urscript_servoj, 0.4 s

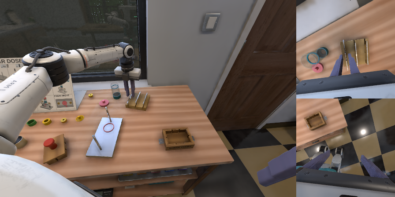R joints -17 135 40 130 -47 74 -123, 305 -215 232, 0 0 -100, 0 -100 0, 128. L joints 91 38 -98 55 95 -85 28, 597 355 60, 0 0 -100, 21 -98 0, 22. Torso joints 321. Base. Head 24 41. Camera 147 35 498, 69 31 -66, 41 -91 0
servoj([-0.2972, 2.3558, 0.7031, 2.2682, -0.8216, 1.2962, -2.1521]) # right
rq_move(0) # right
servoj([1.5873, 0.6691, -1.7115, 0.9540, 1.6555, -1.4750, 0.4870]) # left
rq_move(211) # left
set_torso([0.321])
set_base([0.000, 0.000, 0.0000])
set_head([0.4260, 0.7149])

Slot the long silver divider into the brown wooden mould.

servoj([1.5566, 0.6651, -1.7086, 0.9453, 1.6454, -1.4466, 0.4824]) # left
set_base([0.000, 0.000, 0.0001])
